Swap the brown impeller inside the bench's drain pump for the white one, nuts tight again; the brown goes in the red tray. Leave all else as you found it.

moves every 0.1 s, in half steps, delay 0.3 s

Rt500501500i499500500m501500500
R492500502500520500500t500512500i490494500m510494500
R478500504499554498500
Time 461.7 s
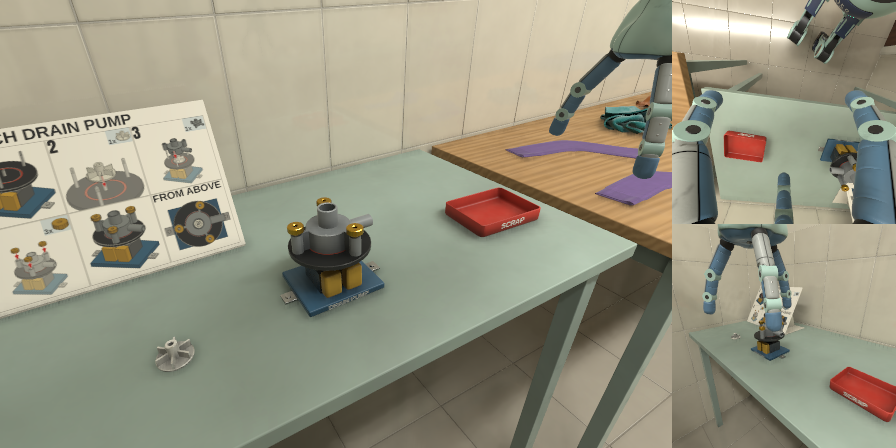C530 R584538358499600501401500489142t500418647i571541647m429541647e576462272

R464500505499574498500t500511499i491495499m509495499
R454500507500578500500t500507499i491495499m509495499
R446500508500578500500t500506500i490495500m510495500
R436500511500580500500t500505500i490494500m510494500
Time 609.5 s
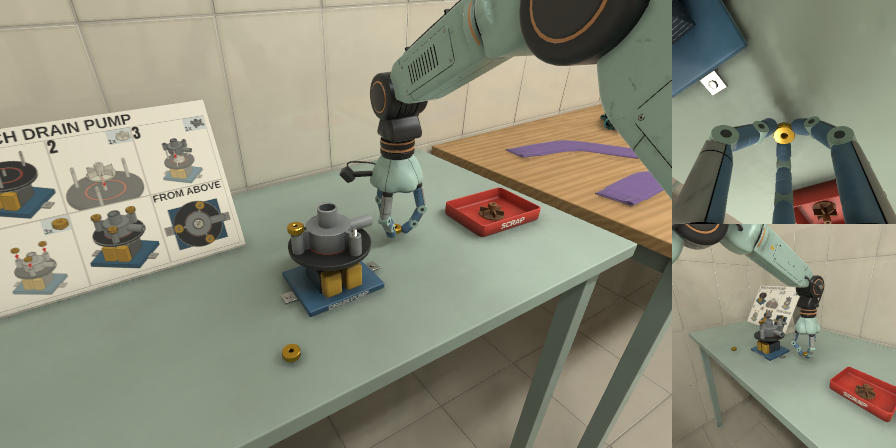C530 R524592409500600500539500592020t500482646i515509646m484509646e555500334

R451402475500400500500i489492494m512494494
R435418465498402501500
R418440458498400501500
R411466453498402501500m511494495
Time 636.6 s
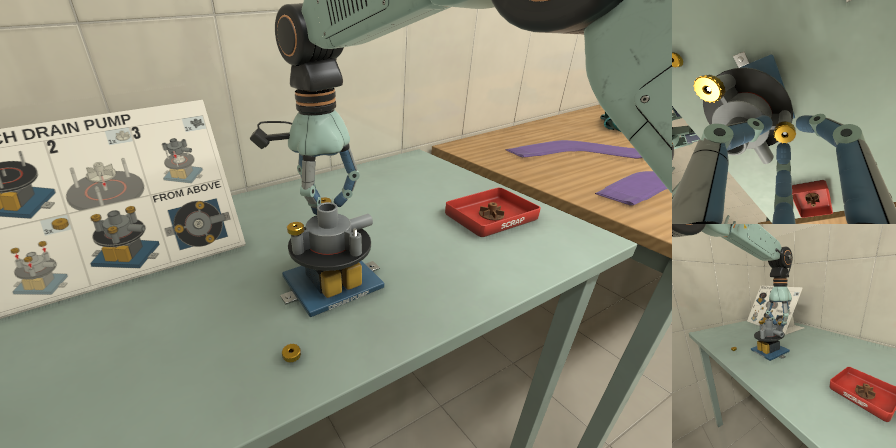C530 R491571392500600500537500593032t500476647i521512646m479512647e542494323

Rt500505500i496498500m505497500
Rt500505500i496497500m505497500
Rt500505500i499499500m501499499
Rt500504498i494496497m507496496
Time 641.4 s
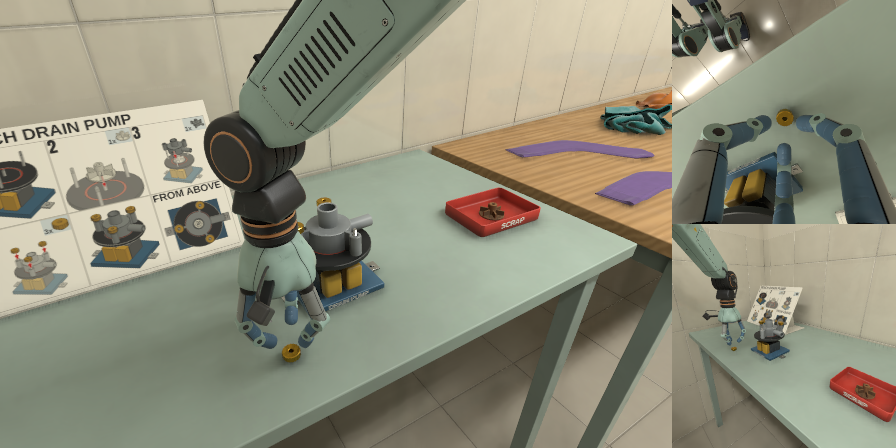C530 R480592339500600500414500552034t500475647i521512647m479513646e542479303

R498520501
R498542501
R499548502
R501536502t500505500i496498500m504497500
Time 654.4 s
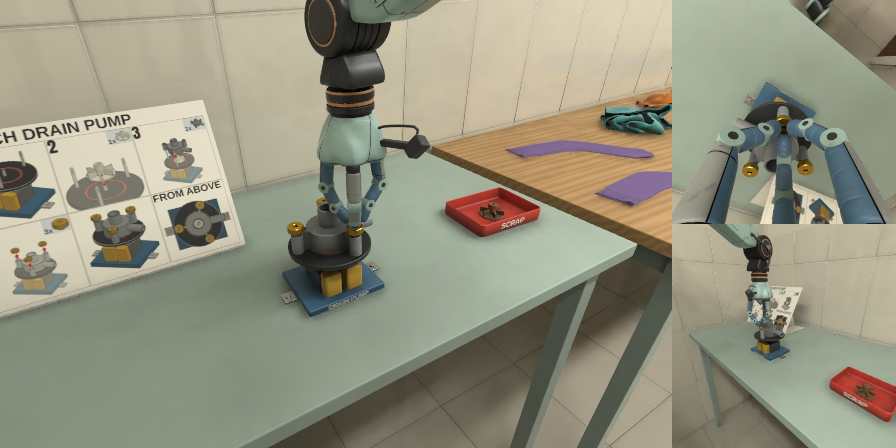C530 R503567370500600500420500440009t500488647i511506647m489506646e556476306

R500500500498380501500
R500500500498380501500
R500500500500408500500
R500500500500456500500
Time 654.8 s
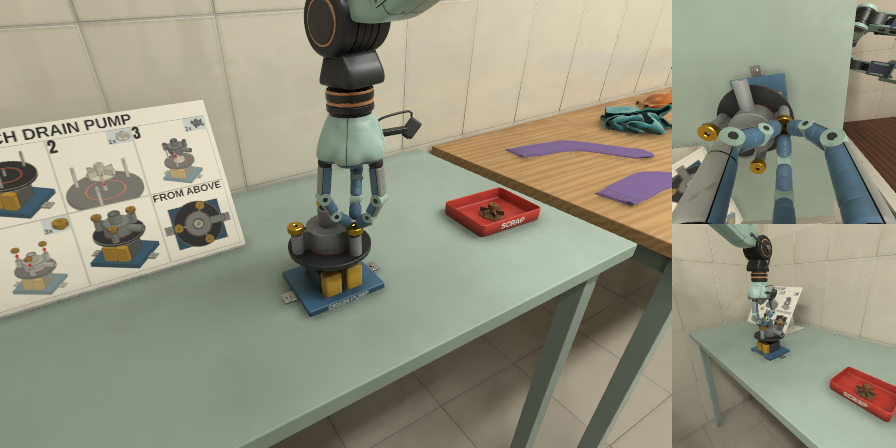C530 R503567370500600500508500400009t500488647i511506647m489506646e555476306

hold
hold
R501510502
R502520501500508500500
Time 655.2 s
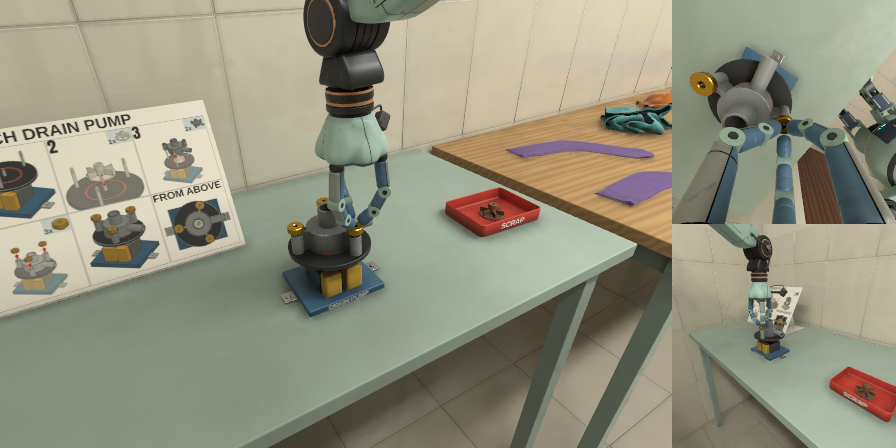C530 R503567370500600500548500412009t500488647i511506647m489506646e555476306

R502516499500550500500
R500514500502596499500
R499514502502616499500i500502501m501500501
R501514502500618500500t500502499i498500499m503499499
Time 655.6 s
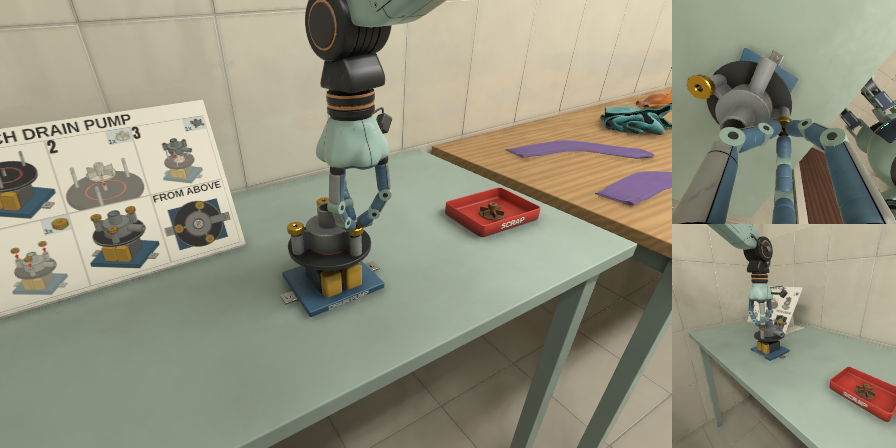C530 R503568370500600500541500409008t500488647i510505646m489506646e555476307

R501514502500620500500t500506497i494498497m506496497
R501514502499622498500
R502512499499622498500t500504498
R502512499499620498500
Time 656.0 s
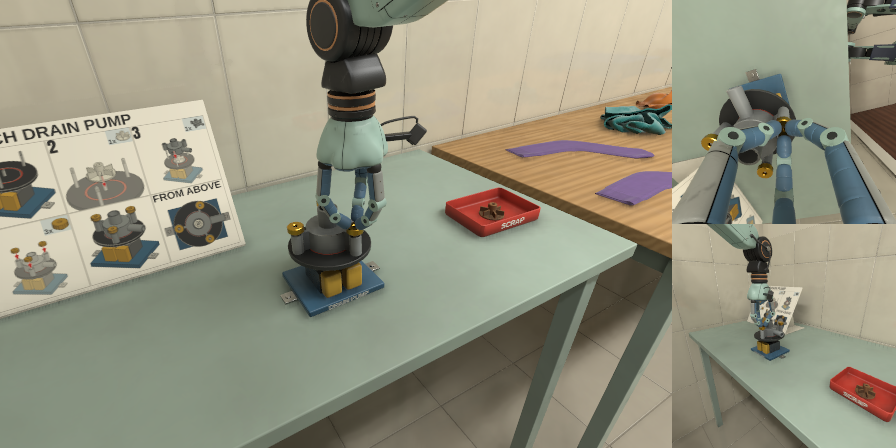C530 R503568370499600500450500414006t500489646i509504645m490507646e556476306

R501512498499618498500
R501512498499620498500
R501512498500620500500
R499512498498622501500
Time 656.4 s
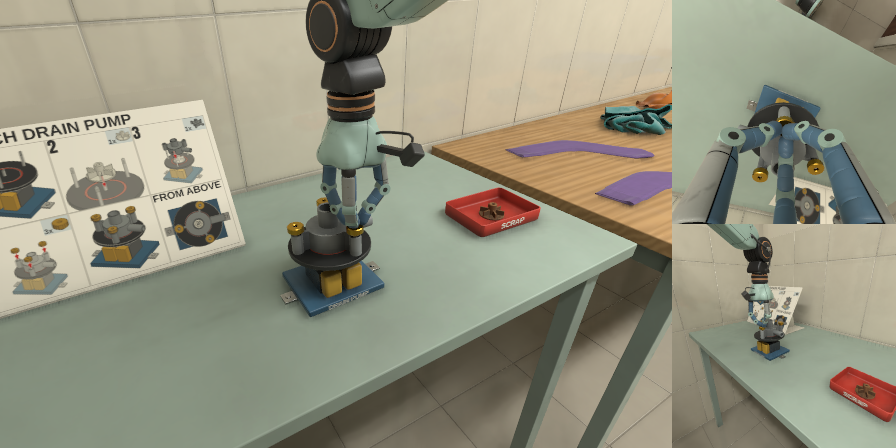C530 R503568370500600501401500486004t500489646i505503643m491508645e555476306

R499512498498620501500
R499512498500622500500
R498512499500620500500
R498512499500622500500
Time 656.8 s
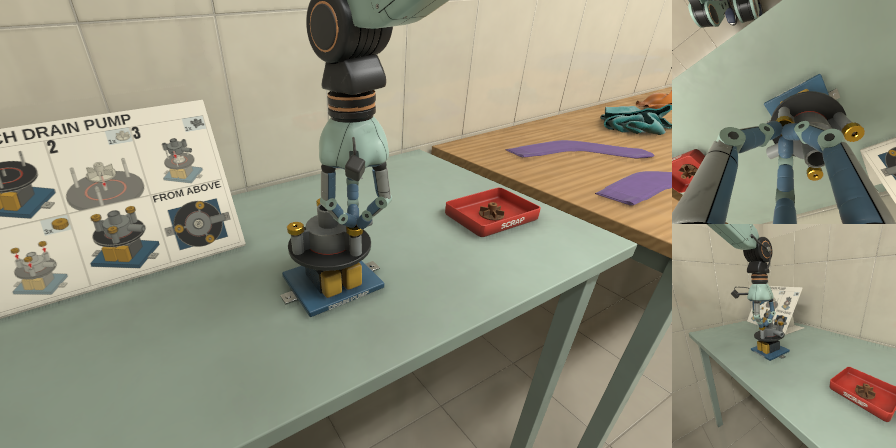C530 R504568370500600501427499569004t500489646i505503643m491508645e555476307

R498512499500620500500
R498512499500620500500
R498512501500622500500
R498512501500622500500
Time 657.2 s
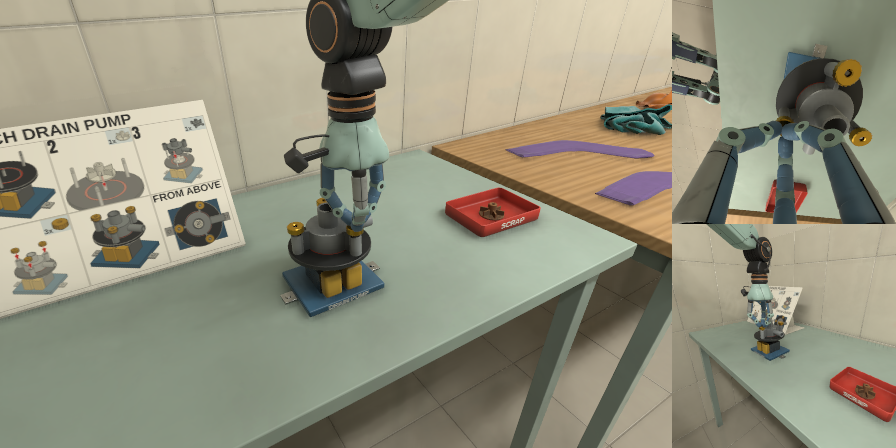C530 R504568370500600501508499600004t500489646i505503643m490508645e555476306

R498512501500620500500
R498512501502618499500
R499512502502620499500
R499512502502622499500
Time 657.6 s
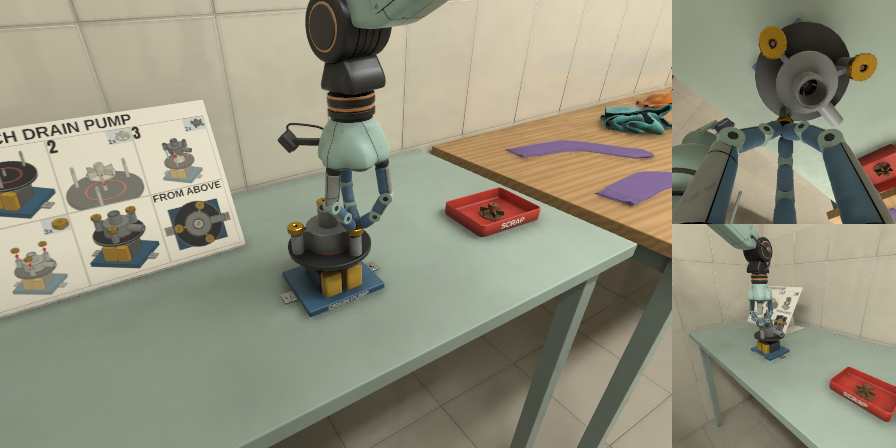C530 R504568370500600500583500555004t500489646i505503643m490508645e555476307

R499512502500620500500
R499512502500612500500
R501502502502570499500
R501494502501518498500
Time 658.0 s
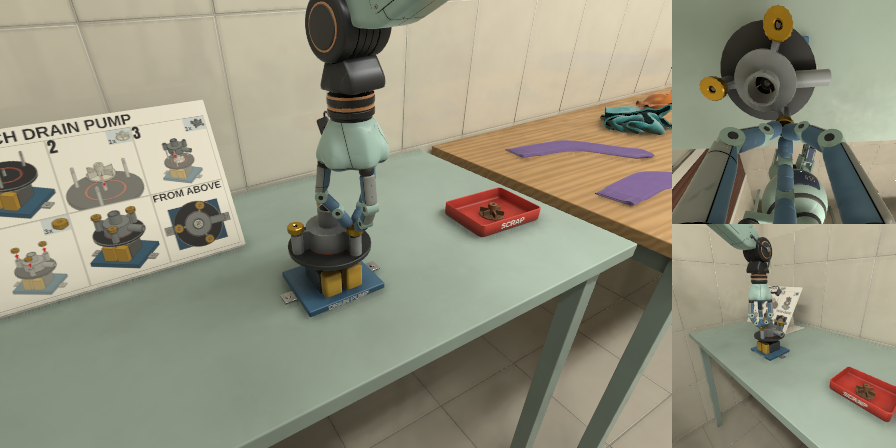C530 R503568369500600500595500470004t500489646i505503643m490508645e555476307

R501492502500456500500
R501496502500408500500t500503499i498499499m504497498
R500500500500388500500t500497502i505503503m497502502
R500500500498382501500
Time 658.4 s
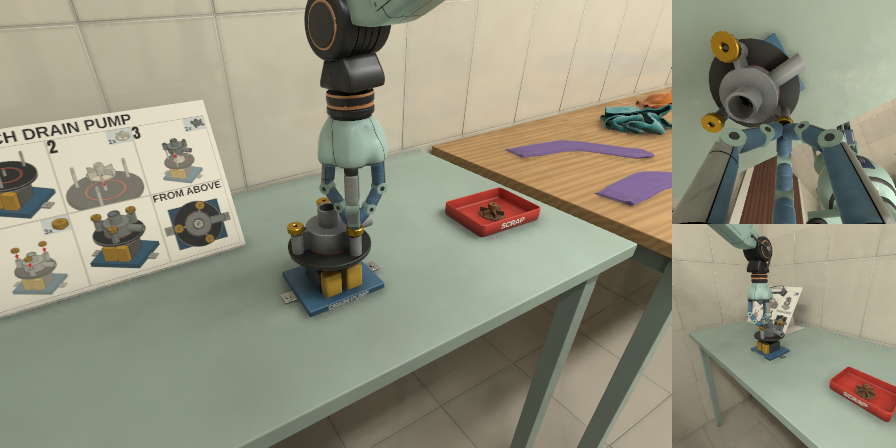C530 R503567370500600500586500449000t500491645i505503643m492504645e555476306

R500500500498382501500
R500500500500382500500m499501501
R500500500500380500500
R500500500498382501500
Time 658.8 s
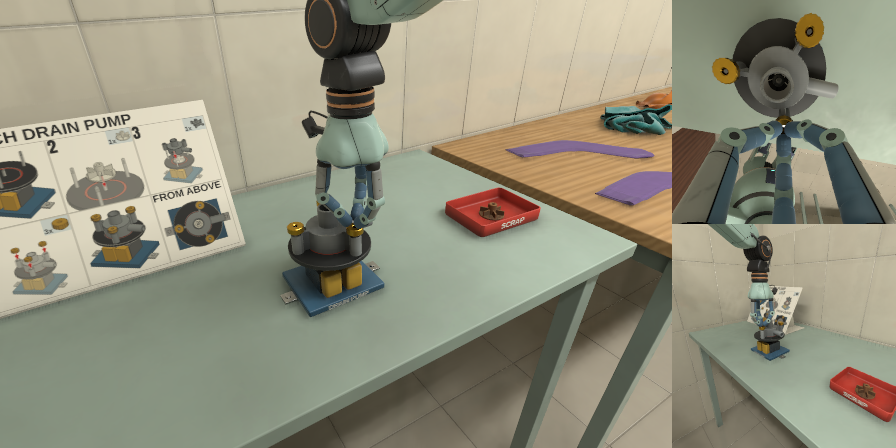C530 R503567370500600500592500540007t500488647i510506646m490506646e555476306

R500500500498382501500
R500500500498380501500
R500500500500380500500
R500500500500382500500
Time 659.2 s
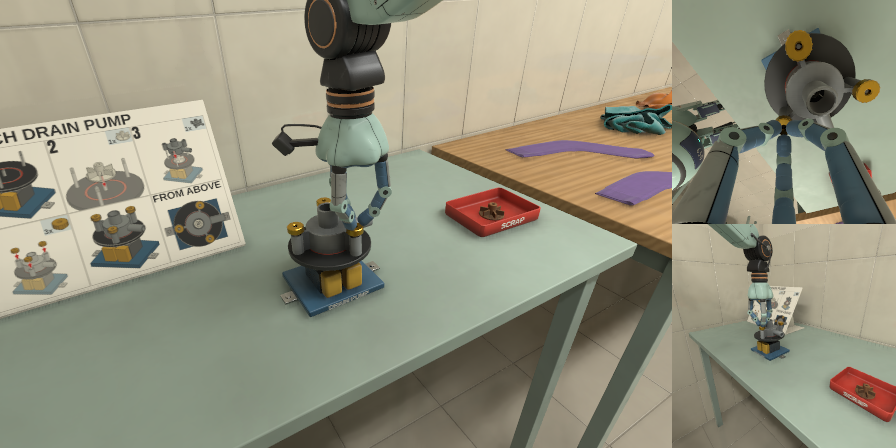C530 R503567370500600500536500593008t500488647i510506646m489506647e555476306

R500500500498384501500
R500500500498382501500
R500500500500380500500
R500500500500380500500
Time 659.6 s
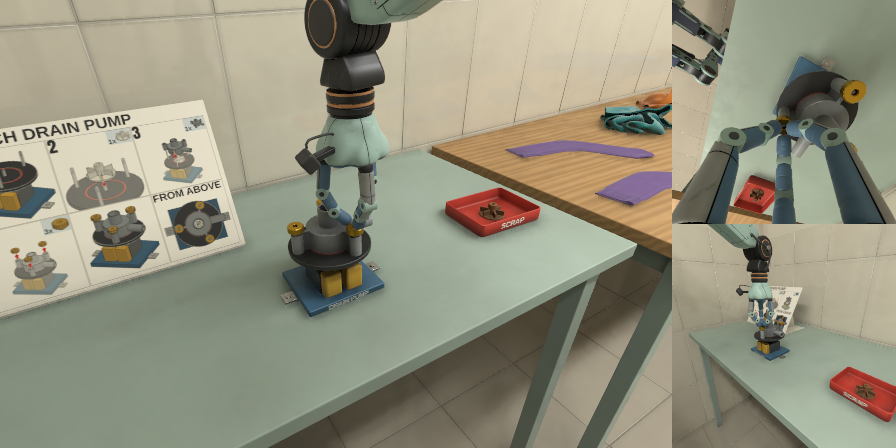C530 R503567370500600500441500580008t500488647i510506646m490506647e555476306

R500500500498382501500
R500502500498382501500
R500500500500382500500
R500500500500380500500
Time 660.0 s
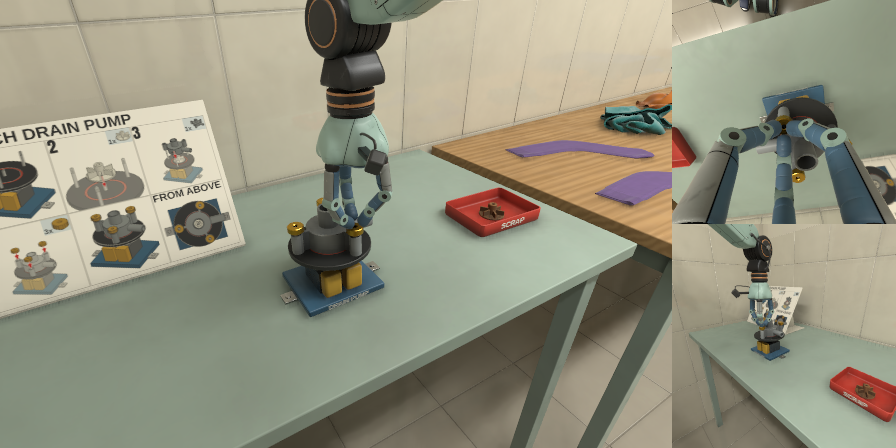C530 R503567370500600500400500503008t500488647i510506646m490506647e556476306

R500500500500380500500
R500500500500380500500
R500500500500380500500
R500500500498380501500
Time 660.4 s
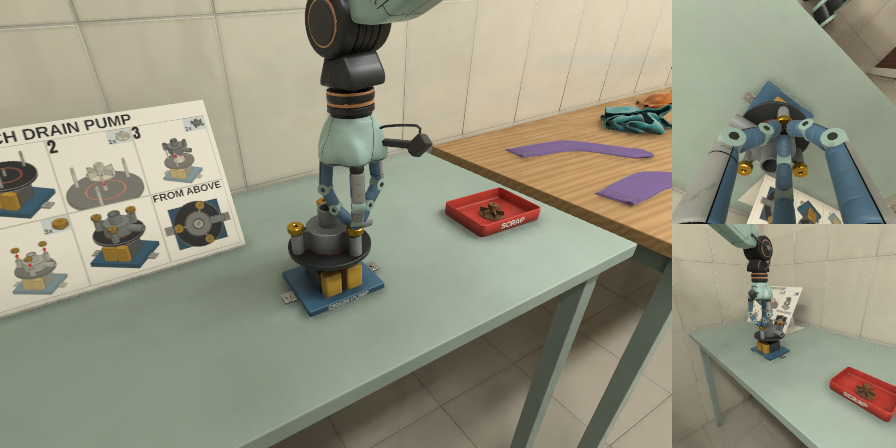C530 R503567370500600500435500424008t500488647i510506646m490506647e555476306

R500500500498382501500
R500500500500388500500
R500500500500432500500
R500500500500476500500
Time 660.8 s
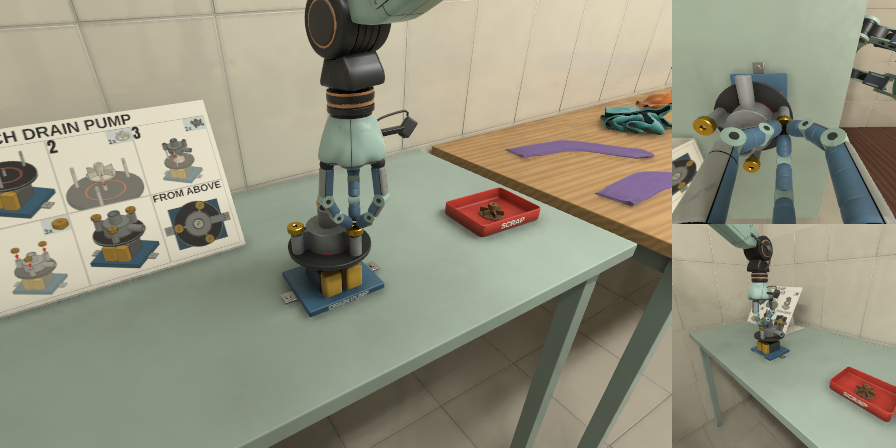C530 R503567370500600500519500402008t500488647i510506646m490506647e555476306

hold
hold
R499510498
R499518498500510500500
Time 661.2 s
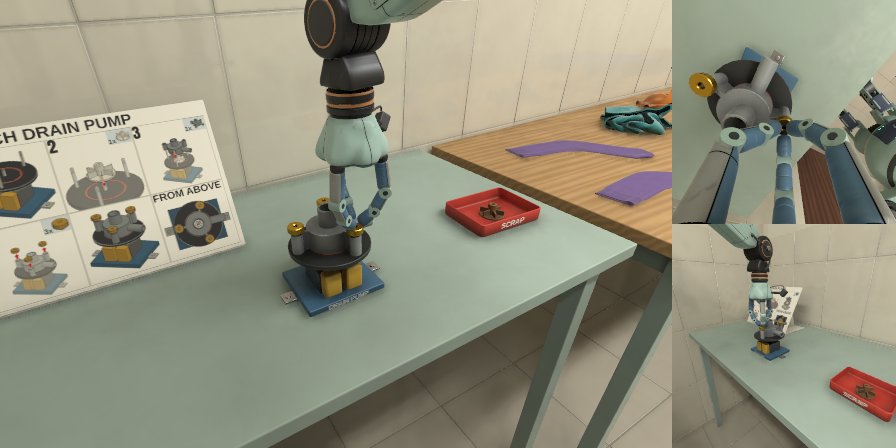C530 R503567370500600500548500412008t500488647i510506646m490506647e555476306

R500514500500550500500
R501514502500594500500i500501501
R501514502500614500500
R500514500499620498500
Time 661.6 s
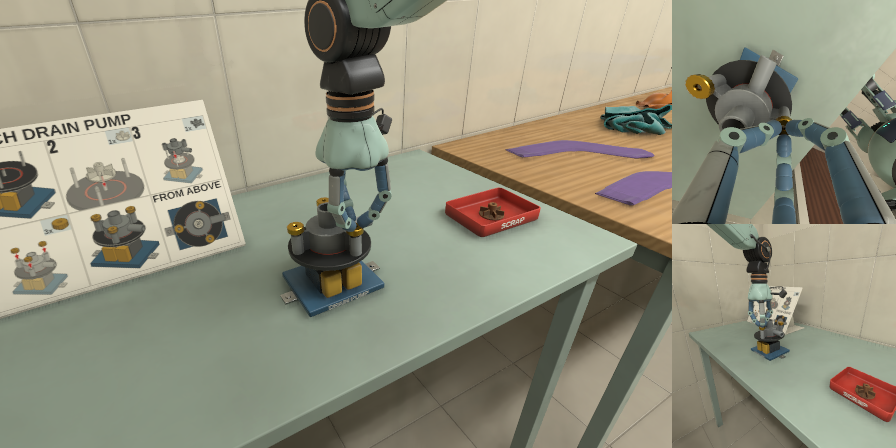C530 R503568370500600500533500406007t500488647i511505646m490505646e555476306

R500514500499620498500
R500514500501622498500i500502502m499501502
R502514499501620498500i500503502
R502514499499622498500t500501499
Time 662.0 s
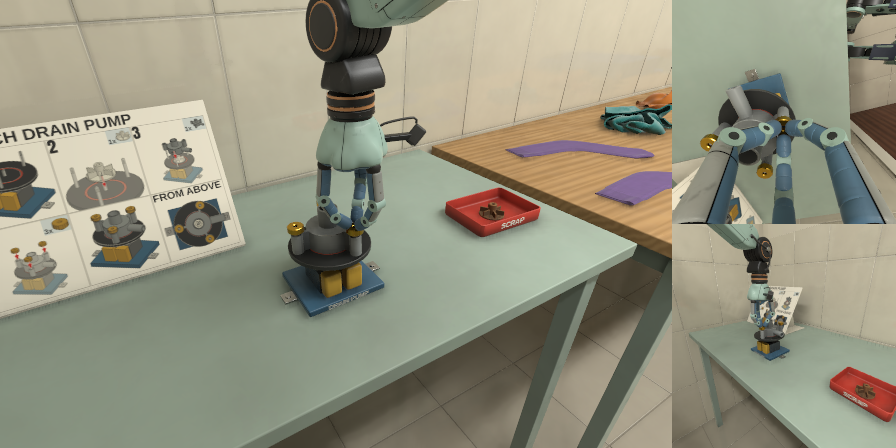C530 R503568370499600500449500414007t500488647i510505646m490505646e555476307

R501514502500620500500
R500514500500622500500i501504502m499501502
R502514499499618498500
R502516499499622498500t500499501
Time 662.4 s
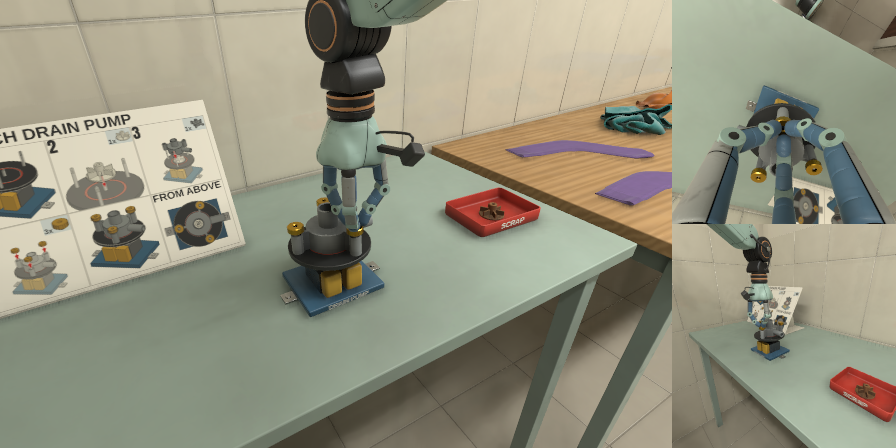C530 R503568370499600501401499487006t500488646i510504646m490506646e555476306

R500516500499620498500i502504501
R500516500498620499500m498501501
R500516500498622501500i502505501
R499516498500622500500
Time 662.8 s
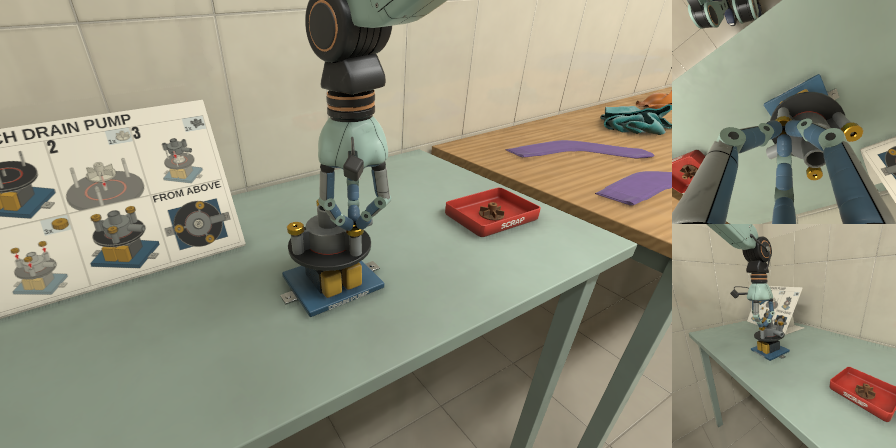C530 R503568370500600501427499568007t500488647i510505647m490506647e555476306

R499514498499620498500i501505502
R499514498498620499500
R500514500500620500500m497500502
R500514500500620500500
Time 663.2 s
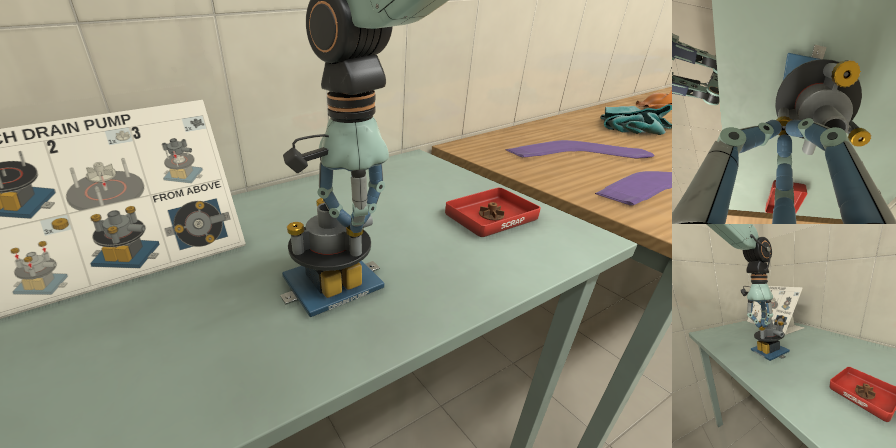C530 R503568370500600501508499600008t500488647i510506646m490507646e555476306

R500514500500622500500i502505503
R500514500500622500500
R500514500500620500500m497500503
R499516498500620500500
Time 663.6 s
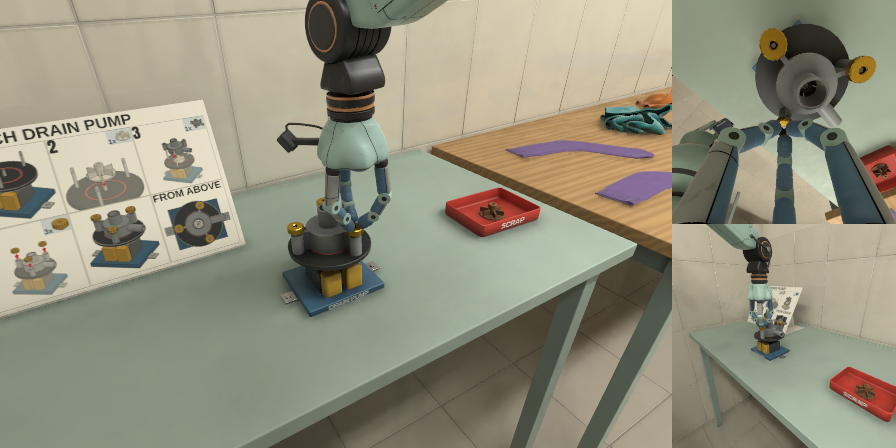C530 R503568370500600500583500555008t500488647i510505646m490507646e555476306

R499516498500618500500m497499502
R500514500500614500500
R500506500500570500500m496500502
R500498500499518498500i503506502
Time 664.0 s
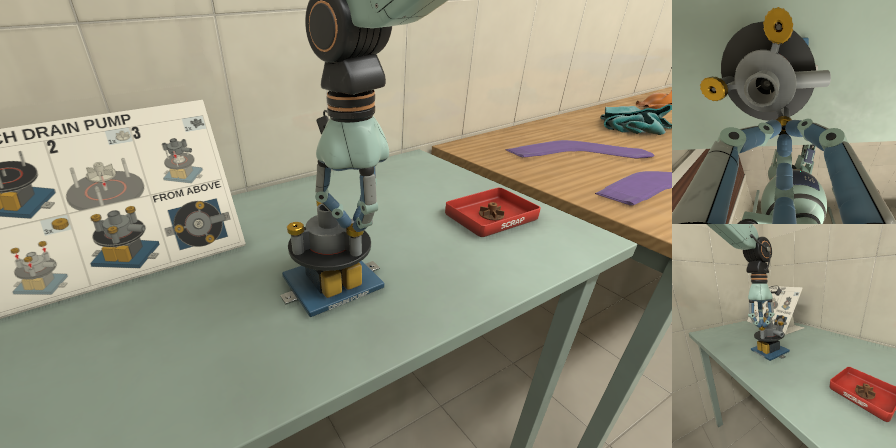C530 R503568370500600501595501469007t500488647i510505647m491506647e555476306

R500496500498456501500m496500502
R498498501498406501500i501501500m498500500
R500498500500384500500i499497499m501500499
R500500500500382500500i498496498m502500498
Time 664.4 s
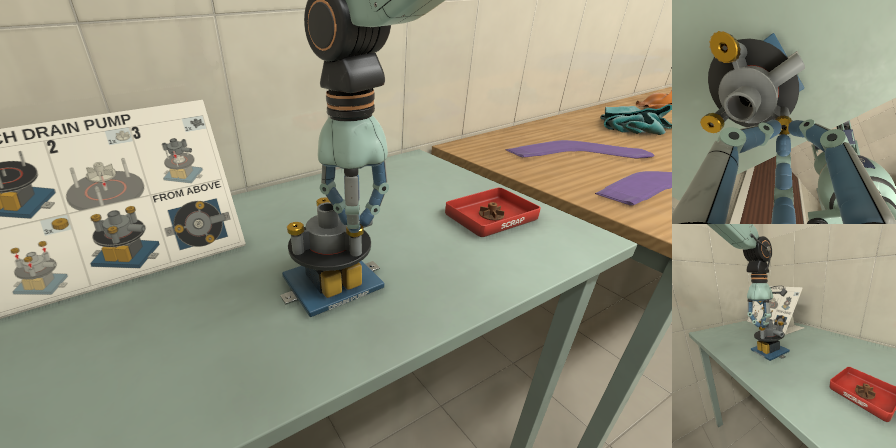C530 R503568370500600500589500455012t500488647i512510648m487506648e555476306

R500500500498380501500m502500499
R500500500498380501500i499498499
R500500500498382501500
R500500500500382500500
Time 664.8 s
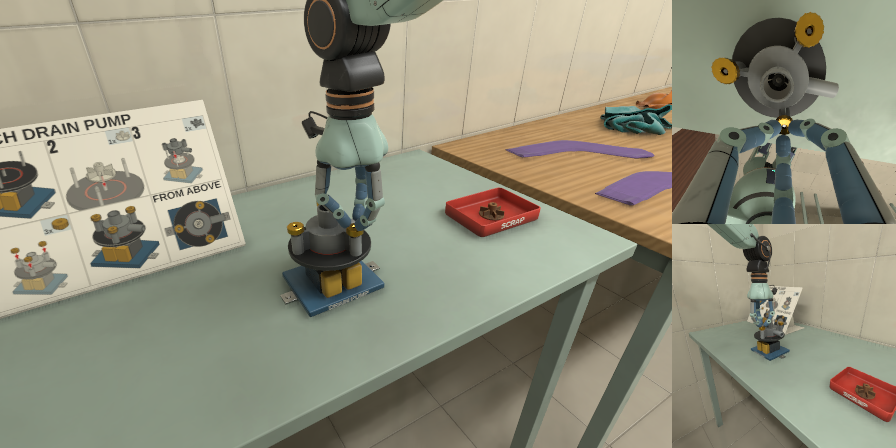C530 R503567370500600500591500541009t500487647i511507647m489506647e555476306

R500500500500382500500
R500500500498382501500
R500500500498380501500
R500502500498390501500
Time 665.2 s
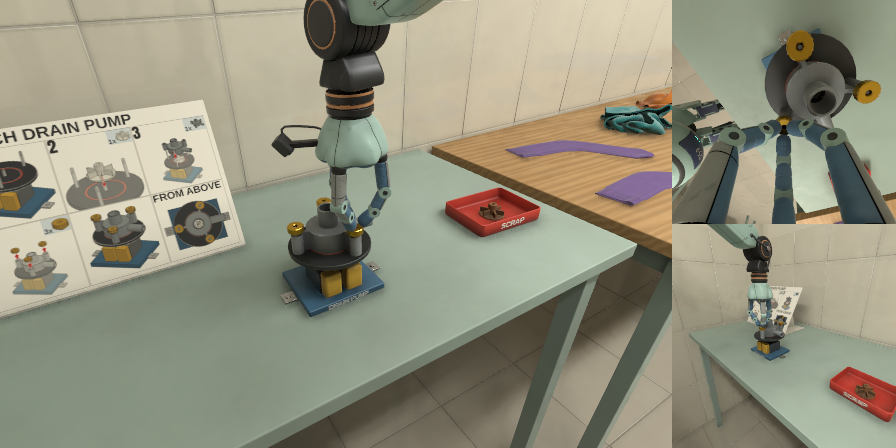C530 R503567370500600500536499593009t500487647i511506647m489506647e555476306

R500510500500432500500
R500518500500482500500
R500516500500546500500
R500516500500596500500m500501500
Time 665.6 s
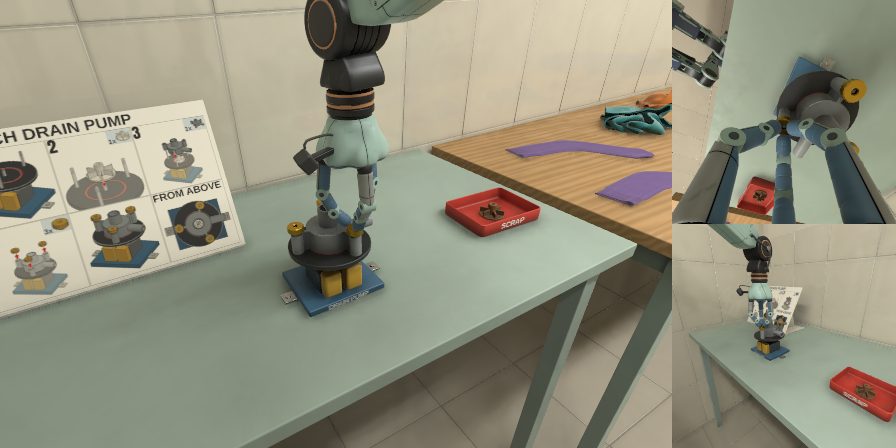C530 R503568370500600500454500589008t500487647i511506647m489505647e555476306

R500514500498618499500
R501514498498620499500m500501501
R501514498500620500500i499502501
R501514498500622500500
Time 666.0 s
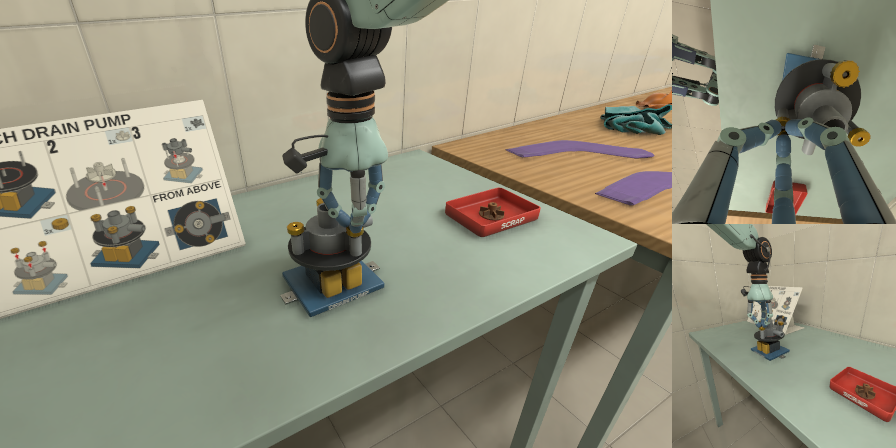C530 R503568370500600500508500600008t500488647i511505646m490506646e555476307

R499514498499622498500i499503501
R499514498499622498500
R499514498500620500500i498503502m499501502
R499514498500620500500
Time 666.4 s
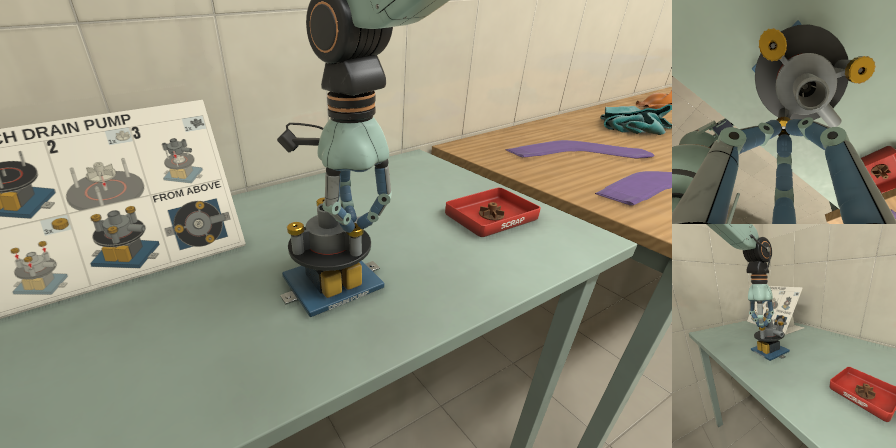C530 R503568370500600501583500555008t500488647i511505646m490506646e555476306

R499514498498622501500i498504502m498500502
R499514498498612501500i498505501
R499506498500570500500i498506501
R499496498500520500500t500495499i503510501m491500501
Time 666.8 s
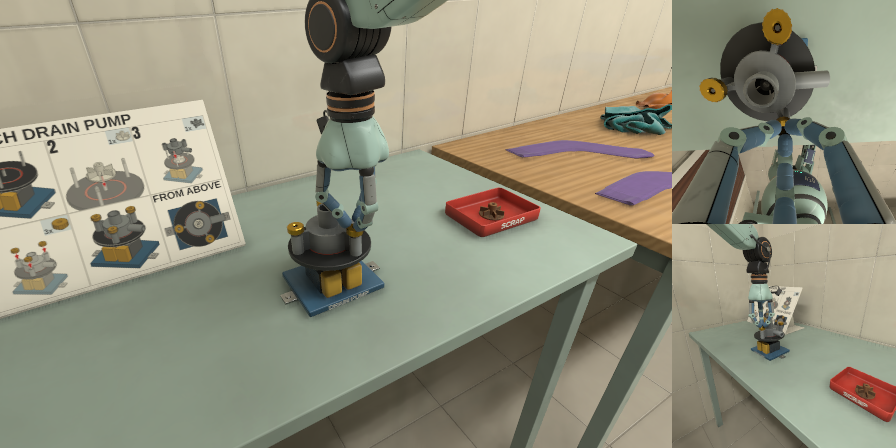C530 R503568370500600500595500470007t500488647i511503647m492508646e555476306

R498494499500466500500t500488500i512513501m482504501
R498494501500424500500t500489500i513508500m486505500
R500496500498408501500i509502499m493504499
R500498500498404501500i504498499m500502499
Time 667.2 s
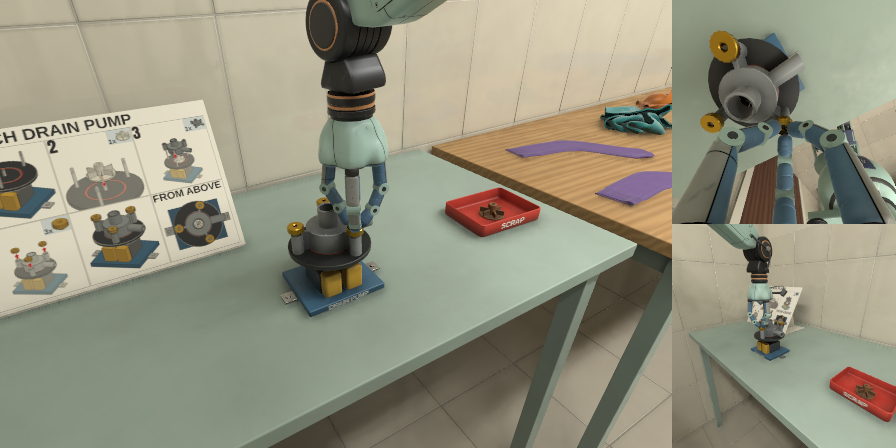C530 R503567370500600500589500453018t500483646i512511647m485508647e556476306

R500498500500404500500i501497500
R500498500500402500500
R500498500500402500500
R501498502498410501500
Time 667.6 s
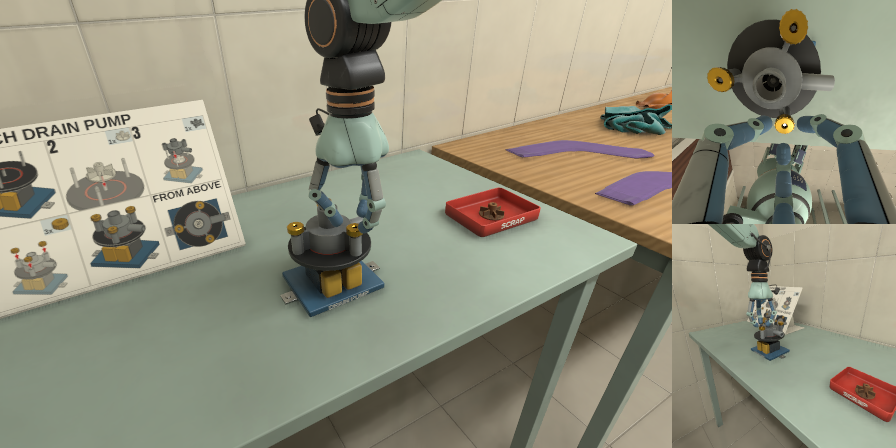C530 R503567370500600500597500523033t500476647i521513647m479512646e556476306

R500498500498444501500
R500500500500478500500
hold
hold
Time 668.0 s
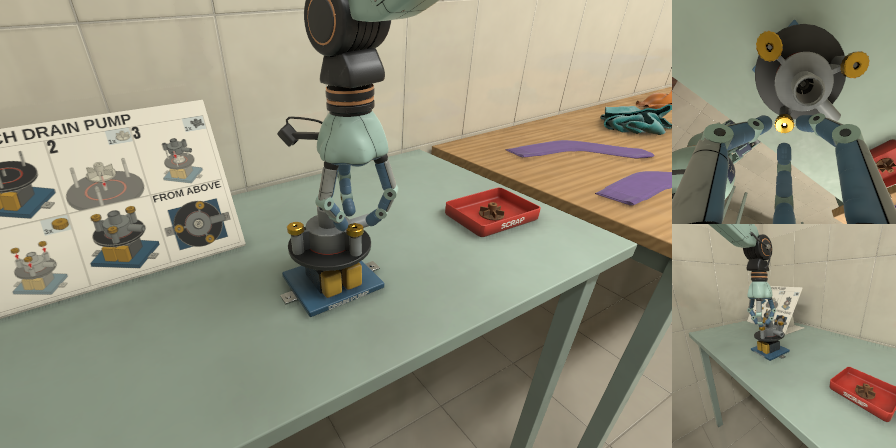C530 R503566370500600500566500575033t500476647i521512647m479513646e556476306

R500510500
R500522500
R500526500
R500524500
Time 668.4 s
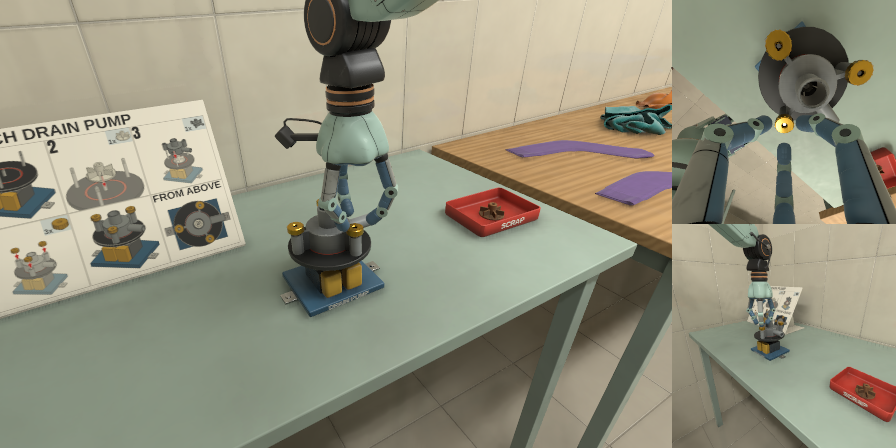C530 R503567370500600500565500576033t500476647i521512647m479513646e555476306

R500516500
hold
hold
Rt500506500i496498500m504497500
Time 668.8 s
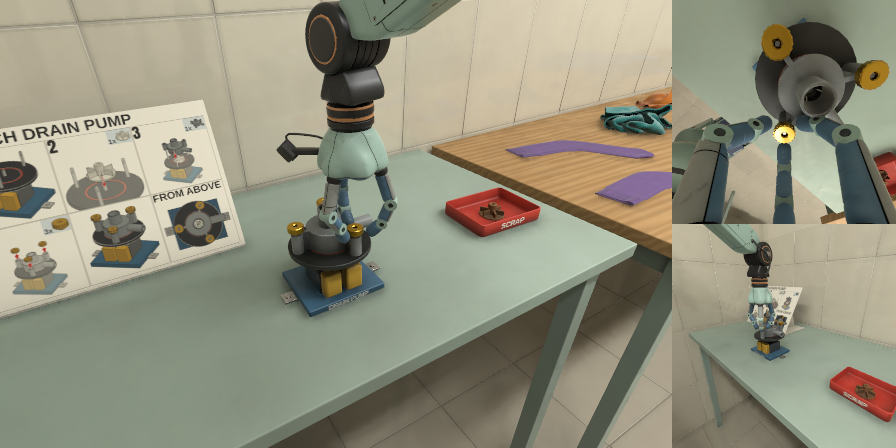C530 R503572370500600500565500576032t500476647i521512647m479512646e555477307

hold
Ri496498500
Rt500505500i496498500m504498500
Rt500501500i496498500m504498500
Rt500501500i499500500m502499500
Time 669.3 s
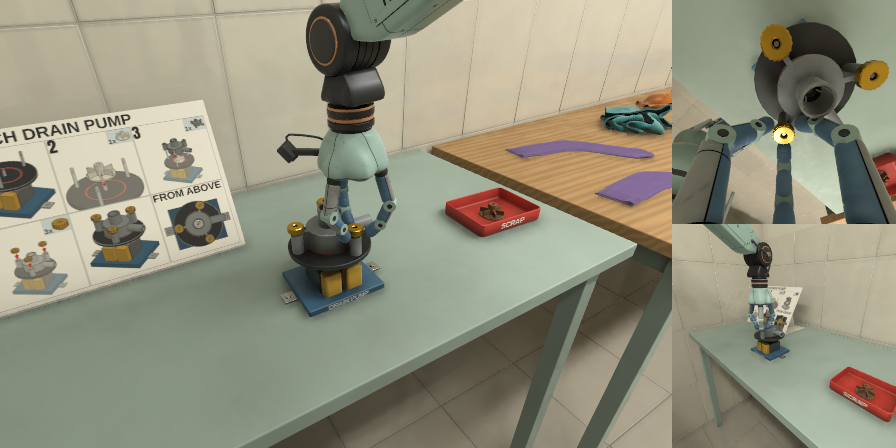C530 R503572370500600500565500576024t500481647i518510646m482510646e555477307

Rt500507497i492495496m508495496
Rt500514493i484491491m516491491
R500500500500506500500t500519490i479487486m521488486
R500500500500540500500t500517491
R501500502500574500500
R501498502502588499500m518487488
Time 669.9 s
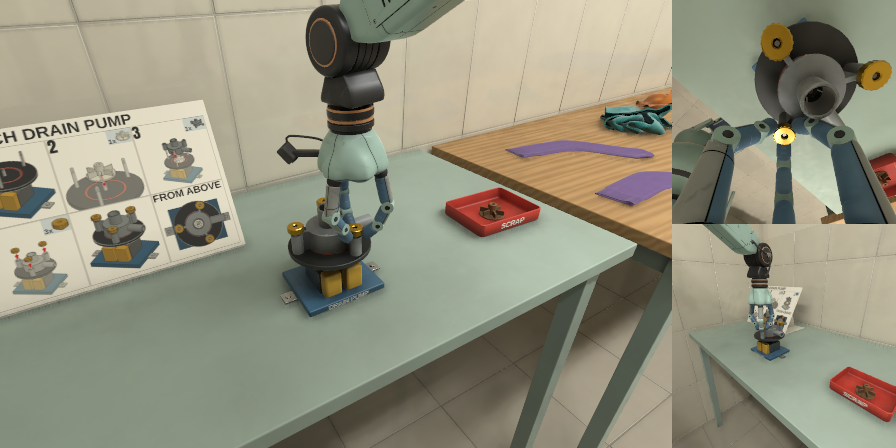C530 R503572370500600500566500575019t500483646i515509646m484509646e555477307

R501498502502590499500i478492488
R501498502500592500500i477493488m516485489
R501498502500586500500
R501498502502556499500i476496487m514482489
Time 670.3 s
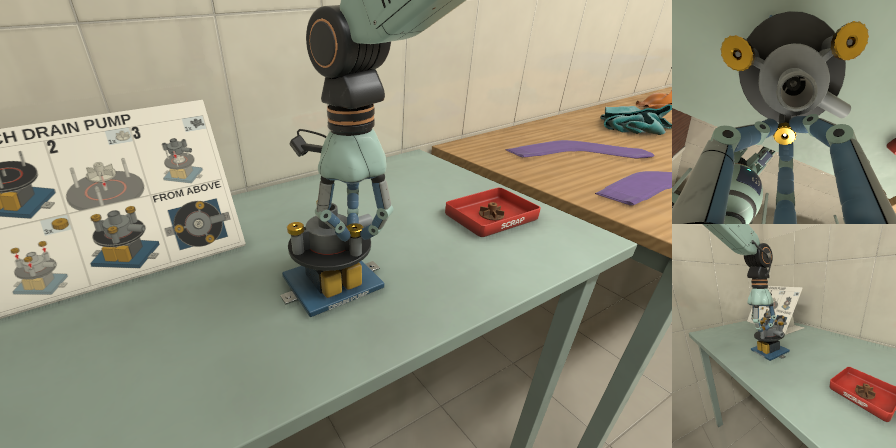C530 R503572370500600500595500531018t500484646i517506646m487511645e555477307

Ri476499488m513479488
Ri477501489m512477488
Ri476502489m512476488
Rt500513494i483498492m512483491
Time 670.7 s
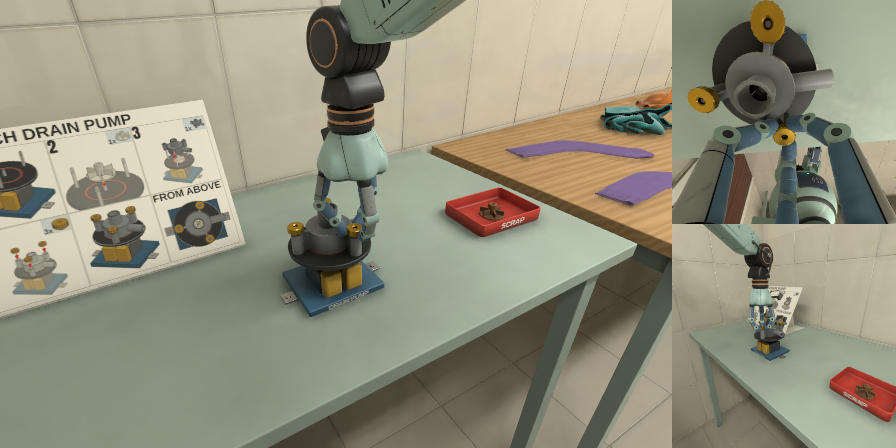C530 R503572370500600500598500482018t500484646i516502645m489514645e555477307

Rt500504498i494500498m504494498
Rt500499500i501501500m499501500
Rt500497500i502502500m497501500
Rt500495500i503503500m495502500
hold
Ri502502500m498501500
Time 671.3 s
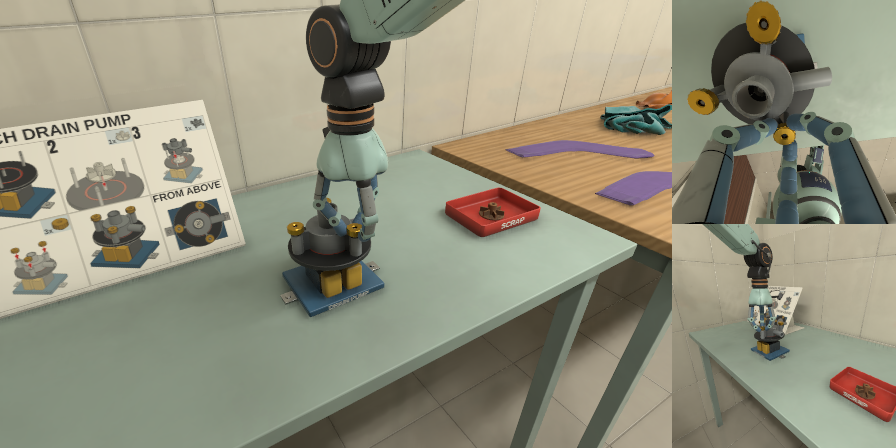C530 R503572370500600500598500482022t500482646i519503646m488516646e555477307

Rt500497500i501501500
R500498500
R500476500t500497501
R500450500t500492500i504505500m494501500
R504422493t500482501i515513501m482505501
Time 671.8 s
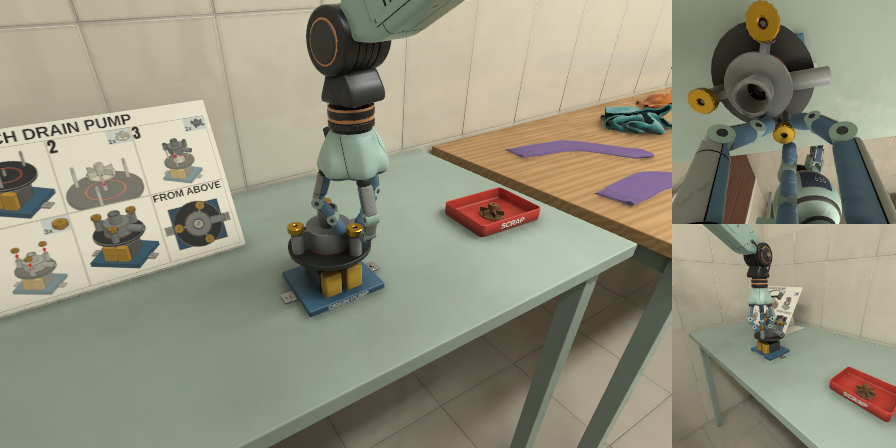C530 R503572370500600500598500482028t500479646i521505645m484517646e555477307

R512408478t500482500i516514501m480505501
R531414449t500487500i512511501
R546434424i506506500m492502500
R551458414i502503500
